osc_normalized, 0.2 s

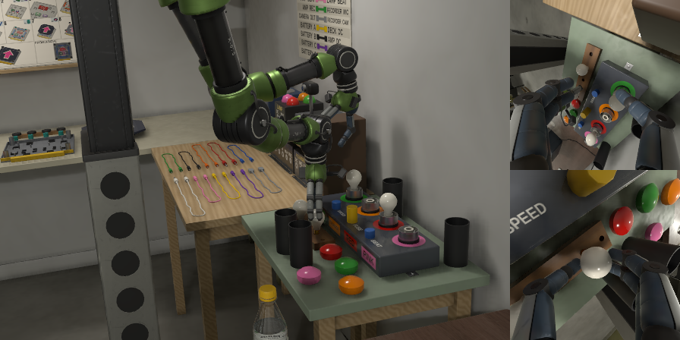R 400 39 72, -19 -43 -88, -37 -80 47, 36, tips 0 -27 145, 12 27 146, -12 25 146. L 528 227 227, -45 -14 -88, 85 25 -47, 60, tips 0 39 146, 12 -38 147, -12 -38 147. Base. Camera -149 -1471 713, 24 92 -30, 96 -27 -6

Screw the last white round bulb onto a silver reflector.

[0.088, -0.117, 0.142, 0.007, 0.012, 0.378, 0.66, 0.000, 0.000, 0.000, 0.000, 0.000, 0.000, 0.000, 0.000, 0.000, -0.077, -0.041, -0.016, -0.001, 0.001, 0.296, 0.03, 0.000, 0.000, 0.000, 0.000, 0.000, 0.000, 0.000, 0.000, 0.000, 0.000, 0.000, 0.000]
